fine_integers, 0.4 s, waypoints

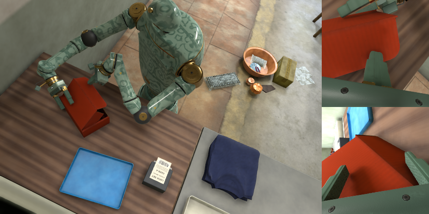R 645 -53 98, -3 89 -46, 41 -41 -81, 100. L 495 -60 191, 55 -27 -79, -45 -90 0, 0. Base. Camera 746 609 1226, -41 -30 -86, -80 58 18
64544,-5281,9847,-20110,-4464,-2334,9966,49546,-6047,19122,27660,-6506,9419,0,0,0,0

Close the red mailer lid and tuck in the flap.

64455,-5249,9771,-20105,-4408,-2316,9961,49305,-5904,15989,27647,-6506,9383,392,-18,-8,-4
